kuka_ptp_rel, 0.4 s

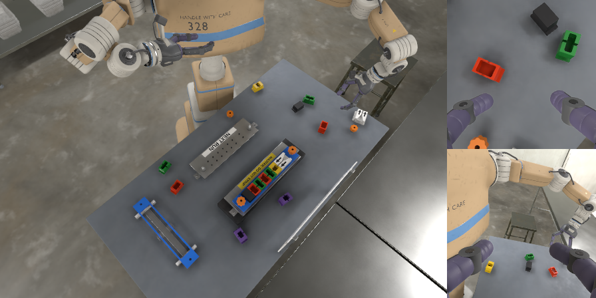R joints 93 33 -48 80 -84 59 127, 337 -87 497, -42 87 -27, 84 48 23, 55, tips 0 -36 146, 0 35 147. L joints 96 54 -120 52 -79 43 73, 376 467 123, -10 -43 -90, -97 23 0, 56, tips 0 37 146, 0 -36 147. Torso joints 583. Base. Camera 989 -179 1062, -47 11 -88, 23 97 0

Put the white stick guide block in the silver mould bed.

R: PTP_REL {A1 0.16, A2 -0.04, A3 -0.05, A4 -0.13, A5 -0.05, A6 0.06, A7 -0.01}
R: GRIP(55.2)
L: PTP_REL {A1 4.20, A2 -1.77, A3 -5.44, A4 4.98, A5 2.81, A6 -5.63, A7 -3.92}
L: GRIP(55.7)
